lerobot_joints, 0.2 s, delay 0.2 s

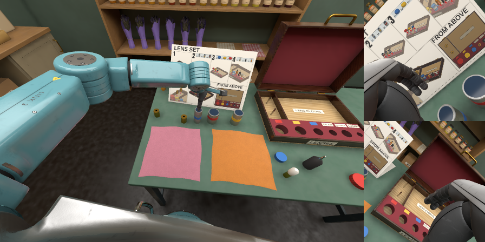R joints 12 80 29 123 -98 94 -152, 381 -420 371, 0 0 -100, 100 0 0, 96, tips 15 -12 123, 21 106 124, 4 106 125. L joints 88 11 -99 77 -131 68 -102, 583 11 147, 0 0 -100, -100 0 0, 67, tips 15 -6 124, 21 -88 126, 4 -88 125. Torso joints 373. Base. Head 10 52. Camera 121 13 583, 61 11 -79, 17 -99 0
{"right_j1.pos": 12.2, "right_j2.pos": 80.3, "right_j3.pos": 28.6, "right_j4.pos": 122.9, "right_j5.pos": -97.7, "right_j6.pos": 93.7, "right_j7.pos": -152.1, "right_grip.pos": 100, "right_thumb_x.pos": 15.0, "right_thumb_y.pos": -12.0, "right_thumb_z.pos": 123.1, "right_index_x.pos": 21.2, "right_index_y.pos": 105.6, "right_index_z.pos": 124.3, "right_middle_x.pos": 4.0, "right_middle_y.pos": 106.3, "right_middle_z.pos": 125.3, "left_j1.pos": 88.4, "left_j2.pos": 10.6, "left_j3.pos": -98.6, "left_j4.pos": 77.4, "left_j5.pos": -130.7, "left_j6.pos": 68.0, "left_j7.pos": -101.6, "left_grip.pos": 70, "left_thumb_x.pos": 15.2, "left_thumb_y.pos": -5.9, "left_thumb_z.pos": 124.5, "left_index_x.pos": 21.1, "left_index_y.pos": -88.3, "left_index_z.pos": 125.6, "left_middle_x.pos": 4.2, "left_middle_y.pos": -87.9, "left_middle_z.pos": 125.3, "t1.pos": 373.3, "forward.pos": 0.0, "left.pos": 0.0, "turn_left.pos": 0.0, "pan.pos": 9.9, "tilt.pos": 51.9}

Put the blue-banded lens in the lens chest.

{"right_j1.pos": 12.2, "right_j2.pos": 80.3, "right_j3.pos": 28.6, "right_j4.pos": 122.9, "right_j5.pos": -97.7, "right_j6.pos": 93.7, "right_j7.pos": -152.1, "right_grip.pos": 100, "right_thumb_x.pos": 15.0, "right_thumb_y.pos": -12.0, "right_thumb_z.pos": 123.1, "right_index_x.pos": 21.2, "right_index_y.pos": 105.6, "right_index_z.pos": 124.3, "right_middle_x.pos": 4.0, "right_middle_y.pos": 106.3, "right_middle_z.pos": 125.3, "left_j1.pos": 87.2, "left_j2.pos": 10.0, "left_j3.pos": -99.2, "left_j4.pos": 76.2, "left_j5.pos": -131.8, "left_j6.pos": 66.9, "left_j7.pos": -101.1, "left_grip.pos": 63, "left_thumb_x.pos": 15.3, "left_thumb_y.pos": -8.1, "left_thumb_z.pos": 124.5, "left_index_x.pos": 21.1, "left_index_y.pos": -86.4, "left_index_z.pos": 125.6, "left_middle_x.pos": 4.2, "left_middle_y.pos": -83.4, "left_middle_z.pos": 125.4, "t1.pos": 373.3, "forward.pos": 0.0, "left.pos": 0.0, "turn_left.pos": 0.0, "pan.pos": 9.8, "tilt.pos": 51.9}
